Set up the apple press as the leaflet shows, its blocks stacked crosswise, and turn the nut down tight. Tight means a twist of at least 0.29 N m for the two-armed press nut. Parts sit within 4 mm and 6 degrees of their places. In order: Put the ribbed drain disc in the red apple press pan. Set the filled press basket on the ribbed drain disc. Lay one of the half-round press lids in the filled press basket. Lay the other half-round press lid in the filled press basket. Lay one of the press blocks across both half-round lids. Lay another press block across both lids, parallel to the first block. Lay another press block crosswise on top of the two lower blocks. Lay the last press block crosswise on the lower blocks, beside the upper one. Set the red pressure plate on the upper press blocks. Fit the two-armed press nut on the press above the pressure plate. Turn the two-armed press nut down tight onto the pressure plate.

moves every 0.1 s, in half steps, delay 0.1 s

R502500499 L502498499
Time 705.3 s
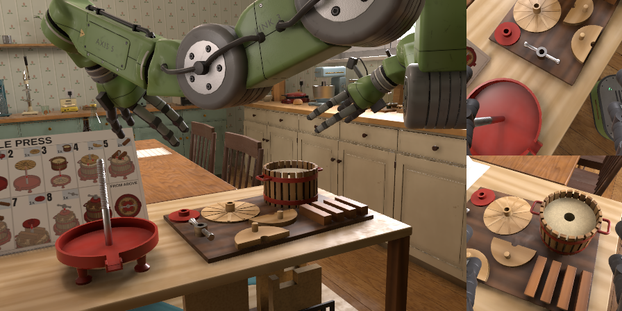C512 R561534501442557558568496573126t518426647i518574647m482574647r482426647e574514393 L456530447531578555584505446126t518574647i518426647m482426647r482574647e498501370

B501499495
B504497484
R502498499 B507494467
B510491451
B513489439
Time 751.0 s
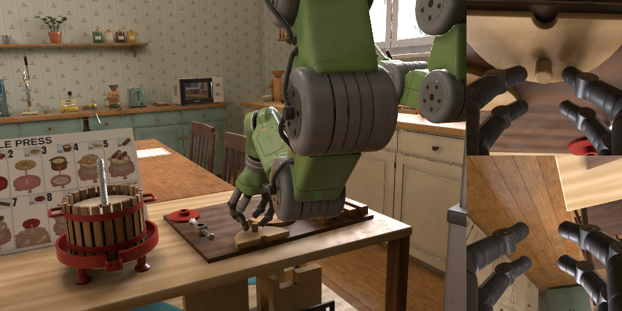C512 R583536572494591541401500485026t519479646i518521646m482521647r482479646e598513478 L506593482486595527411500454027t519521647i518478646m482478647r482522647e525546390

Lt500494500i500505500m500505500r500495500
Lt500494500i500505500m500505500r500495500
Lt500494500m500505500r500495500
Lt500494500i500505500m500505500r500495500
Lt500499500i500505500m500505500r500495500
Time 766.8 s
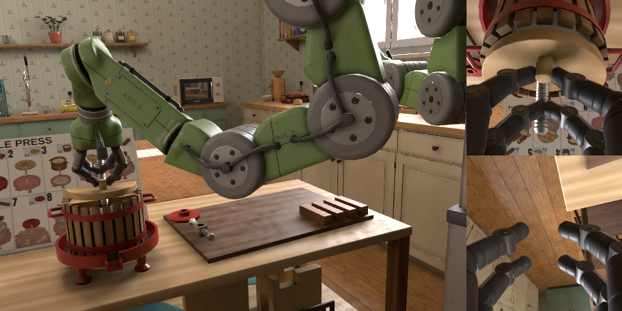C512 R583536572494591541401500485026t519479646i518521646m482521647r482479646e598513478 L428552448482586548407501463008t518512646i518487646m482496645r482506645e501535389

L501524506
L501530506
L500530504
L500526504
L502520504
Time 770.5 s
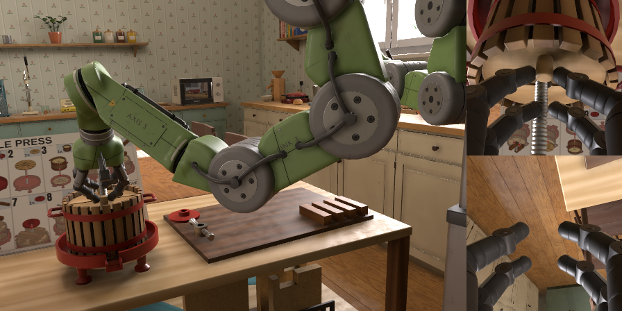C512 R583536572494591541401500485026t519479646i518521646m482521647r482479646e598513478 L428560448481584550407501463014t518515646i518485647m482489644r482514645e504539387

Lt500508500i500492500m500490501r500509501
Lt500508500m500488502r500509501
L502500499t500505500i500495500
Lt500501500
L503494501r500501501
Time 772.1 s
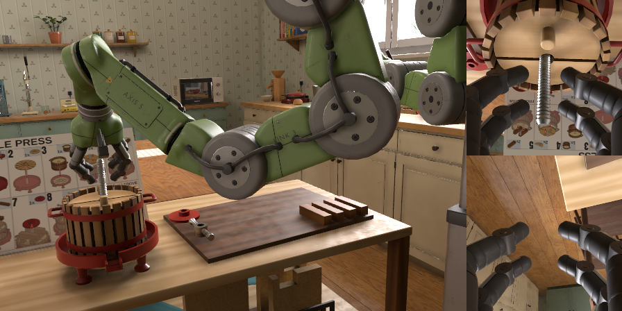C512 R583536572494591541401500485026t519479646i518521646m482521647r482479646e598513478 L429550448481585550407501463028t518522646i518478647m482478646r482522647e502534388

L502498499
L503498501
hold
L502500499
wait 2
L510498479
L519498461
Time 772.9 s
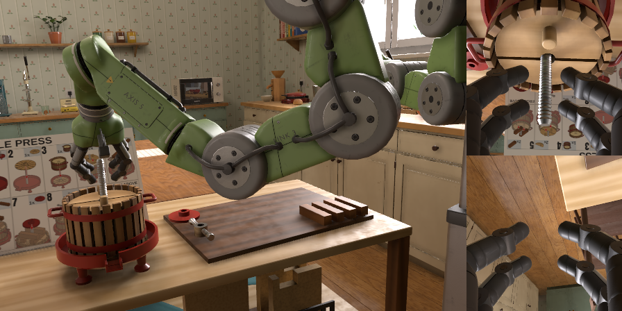C512 R583536572494591541401500485026t519479646i518521646m482521647r482479646e598513478 L429550447481585550407501463028t518522646i518478647m482478646r482522647e503534388

L521498453
L520498456
L512500471
hold
hold
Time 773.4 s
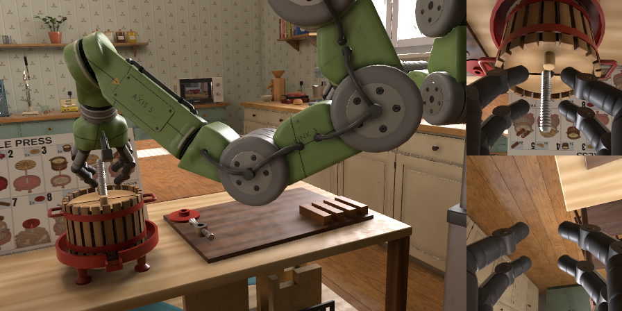C512 R583536572494591541401500485026t519479646i518521646m482521647r482479646e598513478 L433550439481584550407501463028t518522646i518478647m482478646r482522647e508535384

hold
B500499500
B498493500
B495480500
B490466500
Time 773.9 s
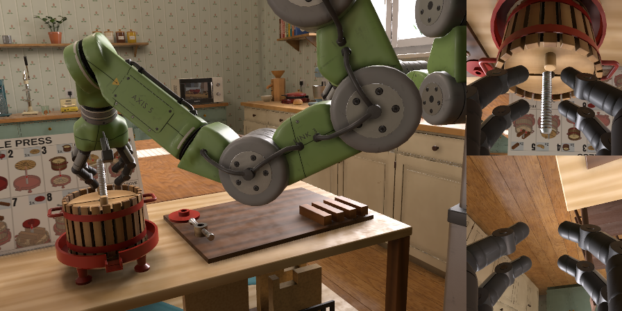C512 R585535573494591541401500485026t519479646i518521646m482521647r482479646e600513479 L435550440482584550407502464028t518522646i518478647m482478646r482522647e510535385

L513494503500500500500 B487453500
B484446500
B484442500
B484444500
L494502496 B486449500
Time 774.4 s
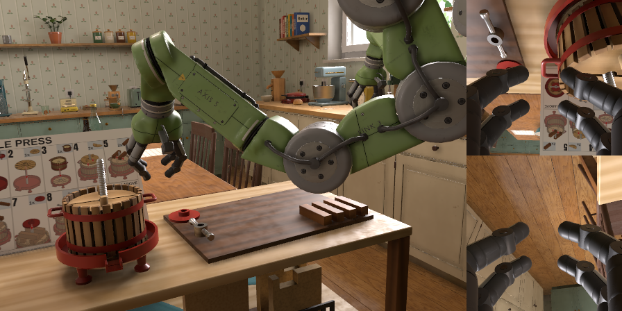C512 R613536585493591541401499485026t519479646i518521646m482521647r482479646e626513490 L463549452481584550407501464028t518522646i518478647m482478646r482522647e536535396

B489459501
B492472500
B496486500
hold
hold
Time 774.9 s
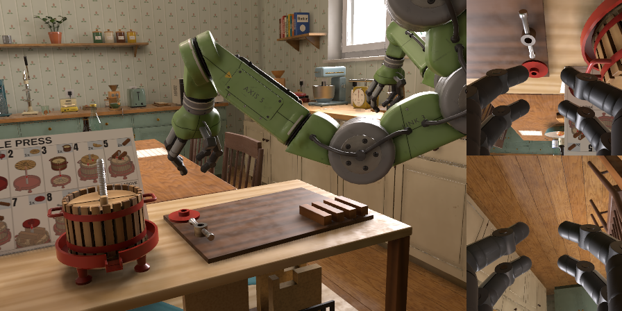C512 R624536590493591541401499485026t519479646i518521646m482521647r482479646e638513495 L475549457481585550407501463028t518522646i518478647m482478646r482522647e548535401

hold
hold
hold
hold
hold
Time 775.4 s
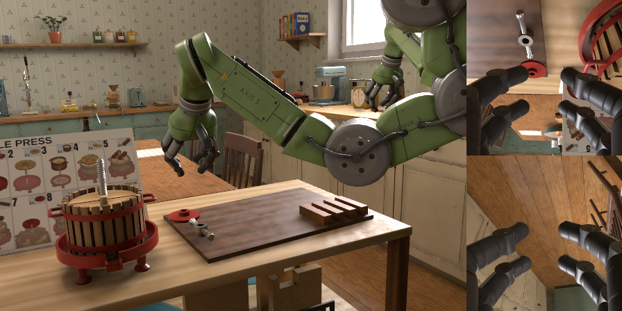C512 R624536589493591541401500485026t519479646i518521646m482521647r482479646e638513495 L474550457482584550407501463028t518522646i518478647m482478646r482522647e548535401

hold
hold
L505500506498494496500t500505500i500495500m500495500r500505500
L516502519497488495500t500510500i500490500m500490500r500510500
L529504535493478490500t500515500i500485500m500485500r500515500
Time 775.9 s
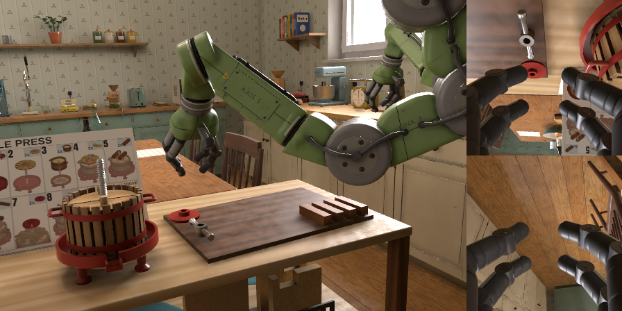C512 R623536589494591541401500485026t519479646i518521646m482521647r482479646e638513495 L475550458481585549409503460037t518527647i518474647m482474646r482526647e549535402

L537504546491472487500t500517500i500483500m500483500r500517500
L542504552491468487500t500518500i500482500m500481500r500518500
L543508554491466487500t500518500i500481500m500481500r500519500
L543510554491466487500t500517500i500481500m500481500r500519500
R501498497 L544510552492464488500t500516500i500481499m500482500r500519499
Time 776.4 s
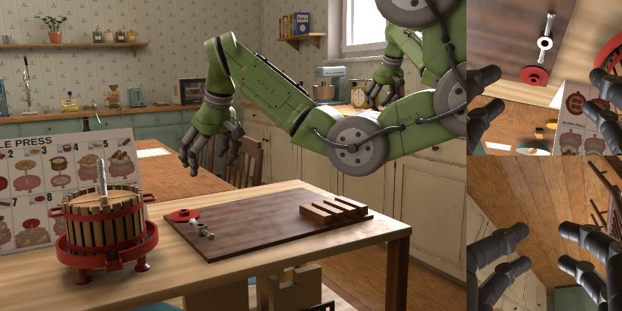C512 R624536589494591541401500485026t519479646i518521646m482521647r482479646e638513495 L485552471480591535424508436092t518554647i518447647m482446647r482553647e551532407

L546510551490464489500t500513500i500485499m500486500r500515499
L550512549491464491500t500509499
L552514545494464492500t500504500
L557520541495462494500i500499500m500499500r500501500
L561524536494462496500
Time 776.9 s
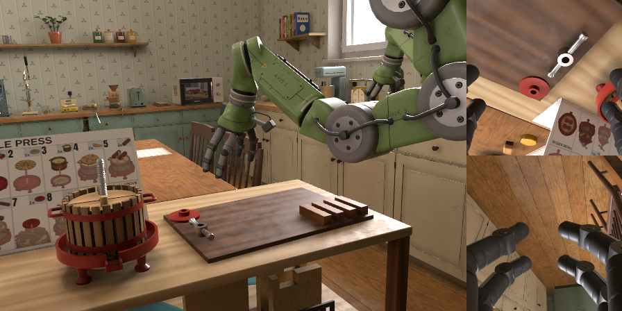C512 R624536590494591541401500485026t519479646i518521646m482521647r482479646e638513495 L498556483477595521450507414120t518568647i518432646m482432647r482568646e553528413

L564528533495462498500
L566532529497462499500
L567532526497462499500
L568532524497462499500
L569532525498462501500
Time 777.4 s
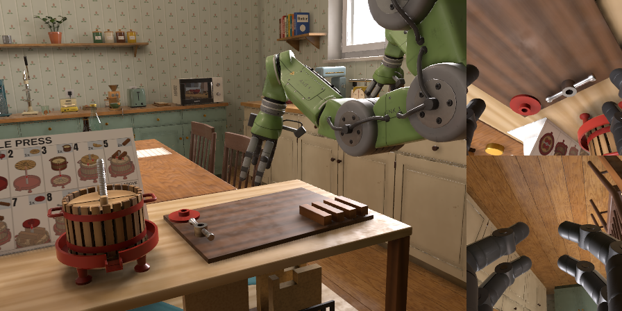C512 R624536589494591541401500485026t519479646i518521646m482521647r482479646e638513495 L515564491473596508482503402120t518568647i518432647m482432647r482568646e558527417

L571534525497462504500
L571534525497462504500
L568534524497462504500
L568536524497462504500
L568538524498462505500e517494543
